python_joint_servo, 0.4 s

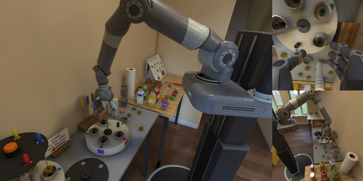R joints -13 60 -31 101 35 40 -34, 578 -121 141, -4 -5 -100, 93 -36 -2, 66, tips 0 -46 176, 30 44 178, 0 43 178, -30 44 178. Torso joints 933. Base. Camera 369 643 677, 3 -90 -44, -100 -6 5
arm.servo_j([-0.229, 1.040, -0.544, 1.763, 0.615, 0.692, -0.597])
arm.gripper.move(0.066)
arm.move_thumb(0.000, -0.046, 0.176)
arm.move_index(0.030, 0.044, 0.178)
arm.move_middle(0.000, 0.043, 0.178)
arm.move_ring(-0.030, 0.044, 0.178)
torso.move(0.933)
base.move(0.000, 0.000, 0.000)

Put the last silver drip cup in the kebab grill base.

arm.servo_j([-0.259, 1.002, -0.690, 1.836, 0.739, 0.828, -0.269])
arm.move_thumb(0.000, -0.045, 0.176)
arm.move_middle(0.000, 0.044, 0.178)
